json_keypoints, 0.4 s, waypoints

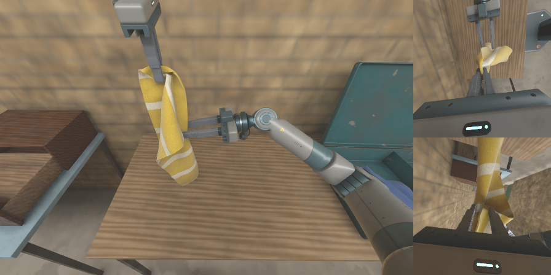R 565 67 378, 1 98 -17, -100 -1 -9, 40. L 562 126 567, 21 0 -98, -98 0 -21, 7. Base. Head 0 42. Camera 140 0 725, 74 0 -67, 0 -100 0
{"right": {"points": [563.8, -51.4, 399.2, 594.7, 67.0, 380.9, 535.1, 66.6, 375.6]}, "left": {"points": [536.3, 126.0, 684.4, 548.8, 126.2, 564.4, 574.7, 126.3, 570.0]}, "base": [0.0, 0.0, 0.000], "head": [0.000, 0.732]}

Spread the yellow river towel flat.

{"right": {"points": [563.7, -51.4, 399.3, 594.6, 66.9, 381.0, 535.1, 66.5, 375.6]}, "left": {"points": [536.3, 126.0, 684.8, 548.6, 126.2, 564.7, 574.5, 126.3, 570.2]}, "base": [-0.1, 0.1, 0.000], "head": [0.001, 0.734]}
